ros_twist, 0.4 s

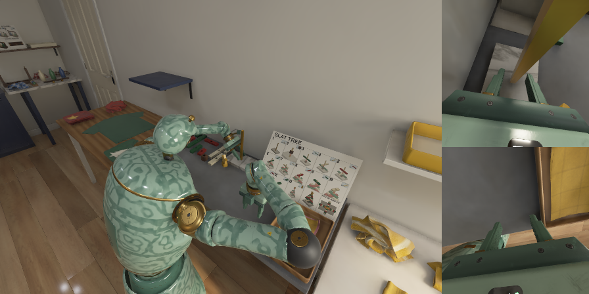R 393 -247 101, 0 0 -100, 21 -98 0, 59. L 660 121 52, 16 -69 -71, -97 -23 0, 45. Base. Camera -44 -625 789, 50 67 -55, 80 -60 -1

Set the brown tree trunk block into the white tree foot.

right_twist: {linear: {x: 0.000, y: 0.000, z: 0.000}, angular: {x: 0.00, y: 0.00, z: 0.00}}
right_gripper: {position: 0.059}
left_twist: {linear: {x: -0.078, y: 0.155, z: 0.054}, angular: {x: 0.04, y: 0.03, z: -0.01}}
left_gripper: {position: 0.047}
cmd_vel: {linear: {x: 0.000, y: 0.000}, angular: {z: 0.000}}
